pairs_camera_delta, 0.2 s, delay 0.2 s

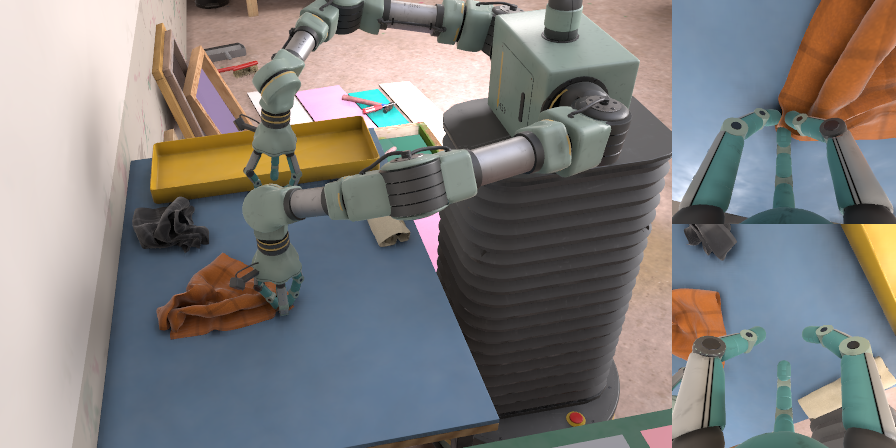R -136 -89 1476, -8 80 60, 86 -25 45, 48, tips 0 -32 146, 28 16 147, -28 16 147. L -106 157 1334, 5 79 62, -95 -14 27, 9, tips 0 10 146, 11 -6 147, -12 -7 146. Base. Camera 961, -5 -78 -62

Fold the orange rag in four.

R: position x=+0 y=+0 z=+0 grip=+1 thumb thumb_x=+0 thumb_y=+0 thumb_z=+0 index index_x=+0 index_y=+0 index_z=+0 middle middle_x=+0 middle_y=+0 middle_z=+0 | L: position x=+5 y=-1 z=+5 rotation rx=+0.0 ry=+0.2 rz=-0.2 grip=-9 thumb thumb_x=+0 thumb_y=-4 thumb_z=+0 index index_x=-6 index_y=+3 index_z=+0 middle middle_x=+3 middle_y=+2 middle_z=+0 | base forward=+0 left=+0 turn_left=+0.0
